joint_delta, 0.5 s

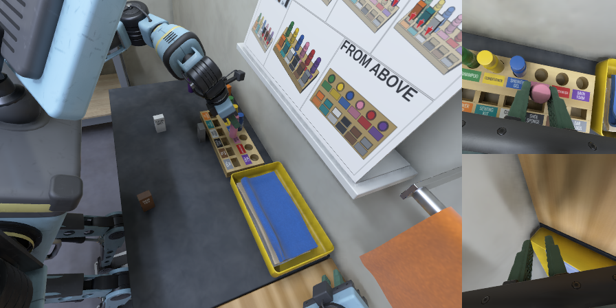R joints 117 69 -91 86 -63 37 -101, 656 -385 865, 62 49 -61, -71 0 -71, 20. L joints 138 31 -100 103 -107 76 75, 606 118 913, 49 -1 -87, -1 -100 1, 26. Torso joints 311. Base. Camera 348 -407 1440, 29 58 -77, 93 -35 9

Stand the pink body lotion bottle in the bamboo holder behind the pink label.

L498489502491498500502495 B500500500
